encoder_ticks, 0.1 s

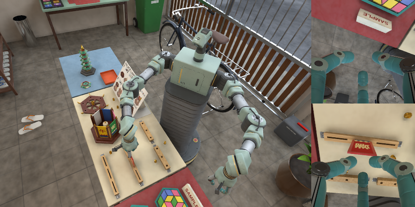R joints 89 13 -89 49 -126 109 -32, 651 -133 203, 0 -1 -100, -84 -54 1, 24, tips 0 -20 147, 17 10 147, -17 10 147. L joints 100 36 -93 51 -127 120 -100, 629 370 305, 0 0 -100, 28 -96 0, 34, tips 0 25 147, 22 -13 147, -21 -13 147. Torso joints 389. Base. Camera 1066 175 1241, -60 -25 -76, -46 89 7
3057,2199,1033,2605,609,3288,1684,24,0,-20,147,17,10,147,-17,10,147,3185,2461,994,2625,602,3417,908,34,0,25,147,22,-13,147,-21,-13,147,389,0,0,2048

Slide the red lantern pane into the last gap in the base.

3013,2187,1046,2585,592,3245,1778,24,0,-20,147,17,10,147,-17,10,147,3186,2461,994,2626,602,3417,908,34,0,25,147,22,-12,147,-21,-13,147,389,0,0,2048
